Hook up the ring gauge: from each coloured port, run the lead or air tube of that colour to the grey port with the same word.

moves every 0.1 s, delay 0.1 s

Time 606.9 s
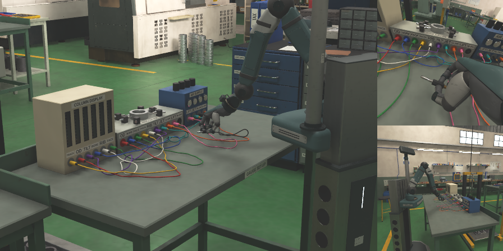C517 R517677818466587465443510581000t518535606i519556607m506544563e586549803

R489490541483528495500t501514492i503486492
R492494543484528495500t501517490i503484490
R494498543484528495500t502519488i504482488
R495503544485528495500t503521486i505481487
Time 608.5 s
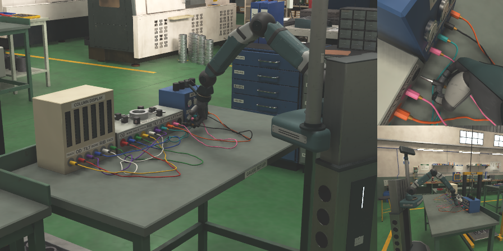C517 R501688873439575472550563559000t518535606i519556607m506545563e573571829

Rt501513493i502487493
Rt501512494i502488494
Rm500500501
hold
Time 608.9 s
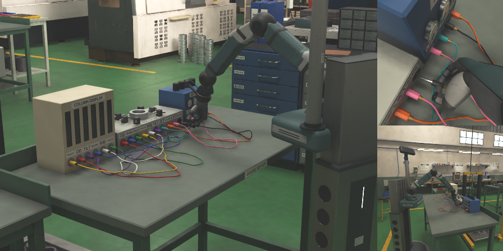C517 R501687873439574472550563559001t518535606i520556608m506546561e573571829

hold
R500500501499502500500
R500500502498505500500
R500500503498505499500
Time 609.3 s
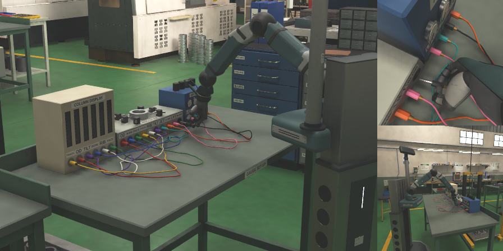C517 R501687873439574473551563559001t517534606i521556608m506546562e573571829

R500500503498504499500
R501500501499503499500
hold
hold
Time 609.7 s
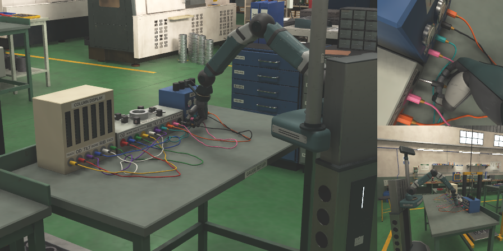C517 R501687875438574475555564554001t517534606i521556608m506546562e572571830

hold
R498500503
R496500504500501501500
R495501505
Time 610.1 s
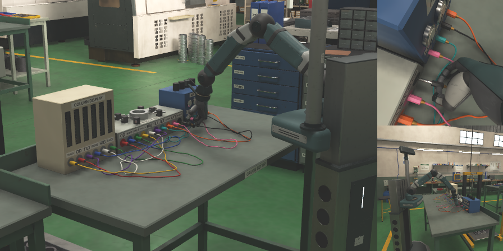C517 R500687875438574475555564553001t517534606i521556608m506546562e572572830

R495501504500500500500
hold
R499499501
hold
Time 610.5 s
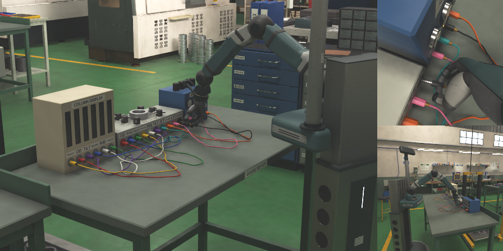C517 R499688876438574475555564553001t517534606i521556608m506546562e571573831

hold
R497499501498503499500
R494498501497505498500
R493498502496505497500
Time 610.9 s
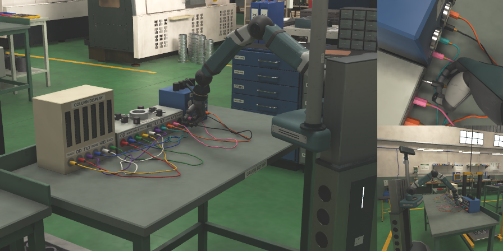C517 R498687877438574476558564550001t517534607i521556608m506546562e571574831

R493498503497505497500t503514492i501487492
R492498504t503516491i501484490
R491499505t504519489i503482488
Rt504521487i504480487
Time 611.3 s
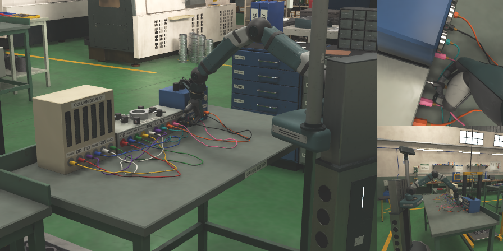C517 R496686878439576477562564545001t516535606i519556608m506546562e569576831

R496500502500500500500t505523485i505479485
Rt506525483i505477483
hold
Rt506524484m500499501
R499499501t505518489i503483489m500499503
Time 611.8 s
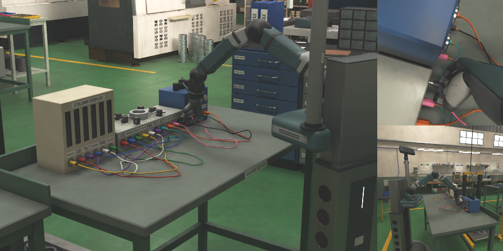C517 R495687878439576477562564545000t515535606i519556607m506546562e569577832

R500499500t504506498i501496497m500498507
R500500500t503496502i499506500m500499506
R501500500t502495502i498507500m500499508
R504501497503498503500t502495501i498507500m500500506
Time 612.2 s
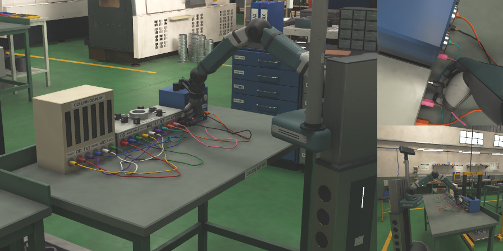C517 R495686878439576477562564545001t516534607i519558608m506544568e569577831

R508501494506496507500t501497499i499505500m500500502
R510500493507496508500t500499499m500500502
R509500494507497507500t500501499
R505501497504498505500
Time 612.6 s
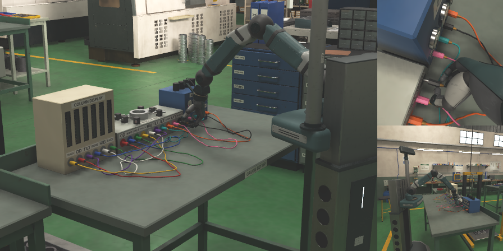C517 R498687876434572479555566552009t518530607i517565608m506543573e572572830

R502500499
Ri500499500
hold
Rt500504500i500496500
Ri501495500
